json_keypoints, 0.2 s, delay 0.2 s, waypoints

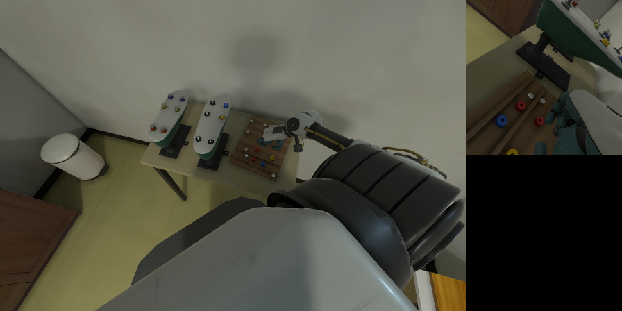R 321 -405 71, 0 0 -100, 74 67 0, 15, tips 17 26 107, 17 68 107, 6 43 74, -10 40 66, -21 39 60. Base. Head -33 61. Camera 45 -42 785, 40 -26 -88, -54 -84 0
{"arm": {"points": [320.9, -405.6, 191.3, 308.1, -416.8, 71.2, 333.7, -393.4, 71.3], "thumb": [17.4, 25.9, 106.8], "index": [17.2, 67.9, 107.5], "middle": [6.1, 43.1, 74.0], "ring": [-9.8, 39.9, 66.0], "little": [-21.4, 38.6, 59.9]}, "base": [0.0, 0.0, 0.000], "head": [-0.576, 1.067]}

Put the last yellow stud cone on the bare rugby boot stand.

{"arm": {"points": [291.5, -414.9, 145.2, 278.4, -425.8, 25.2, 304.8, -402.9, 25.3], "thumb": [17.4, 24.8, 106.7], "index": [17.2, 67.7, 107.4], "middle": [6.1, 43.2, 74.1], "ring": [-9.9, 39.9, 65.9], "little": [-21.2, 38.6, 60.0]}, "base": [0.1, 0.0, 0.000], "head": [-0.572, 1.066]}
